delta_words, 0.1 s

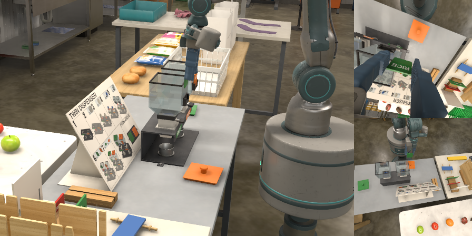R 66 524 1645, -7 100 1, -19 0 -98, 53. Base. Camera 888, 2 38 92, 100 -4 0

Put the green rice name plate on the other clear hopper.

R right 9 down 20 away 58 tipaway 1 cw 1 close 10 B500500500
